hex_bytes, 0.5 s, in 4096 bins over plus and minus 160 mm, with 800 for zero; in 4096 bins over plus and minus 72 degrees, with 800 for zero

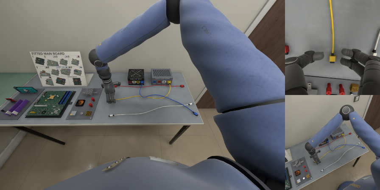R -240 618 477, -1 100 -3, 11 -3 -99, 45, tips 0 -35 158, 15 33 160, -15 33 160. Base. Camera 1449, 0 77 63, 100 0 0

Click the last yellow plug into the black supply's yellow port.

7CA8379737F980D7DAC448008387FD8007BC8028007BF801800800800
